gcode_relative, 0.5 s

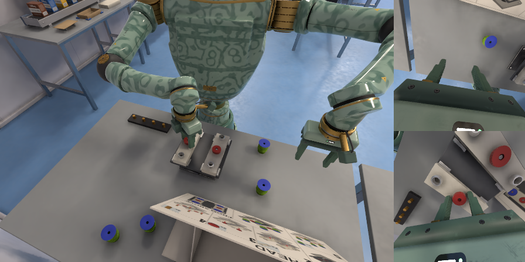R 448 -17 108, 1 0 -100, 69 72 1, 38. L 479 360 168, 1 1 -100, -13 -99 -1, 62. Base. Camera 855 129 655, -63 -17 -76, -24 97 -3

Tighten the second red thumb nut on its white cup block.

T1 G91 G1 X0.6 Y-0.1 Z0.4 A-0.5 B0.1 C59.5 S37.7
